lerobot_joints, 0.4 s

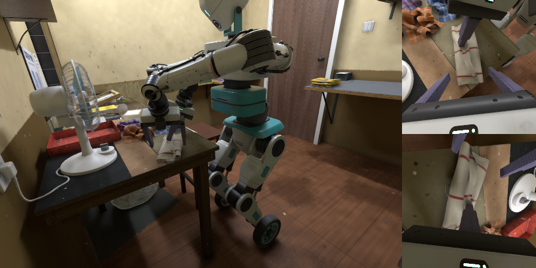R joints 81 14 -98 113 56 -98 31, 421 -39 789, 41 -16 -90, 84 -32 44, 0. L joints 98 30 -112 82 126 -67 -80, 471 75 820, -22 -38 -90, -87 50 0, 119. Torso joints 280. Base. Camera 714 744 1134, -47 -79 -38, -84 53 -6
{"right_j1.pos": 81.3, "right_j2.pos": 13.5, "right_j3.pos": -98.0, "right_j4.pos": 113.2, "right_j5.pos": 56.1, "right_j6.pos": -98.1, "right_j7.pos": 31.2, "right_grip.pos": 0, "left_j1.pos": 97.8, "left_j2.pos": 30.0, "left_j3.pos": -111.7, "left_j4.pos": 82.4, "left_j5.pos": 126.0, "left_j6.pos": -66.6, "left_j7.pos": -79.5, "left_grip.pos": 93, "t1.pos": 280.4, "forward.pos": 0.0, "left.pos": 0.0, "turn_left.pos": 0.0}

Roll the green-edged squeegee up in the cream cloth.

{"right_j1.pos": 81.2, "right_j2.pos": 13.6, "right_j3.pos": -98.1, "right_j4.pos": 113.1, "right_j5.pos": 56.2, "right_j6.pos": -97.9, "right_j7.pos": 31.0, "right_grip.pos": 0, "left_j1.pos": 96.9, "left_j2.pos": 29.4, "left_j3.pos": -111.8, "left_j4.pos": 83.1, "left_j5.pos": 125.2, "left_j6.pos": -65.1, "left_j7.pos": -78.4, "left_grip.pos": 93, "t1.pos": 280.2, "forward.pos": -0.2, "left.pos": 0.0, "turn_left.pos": 0.0}
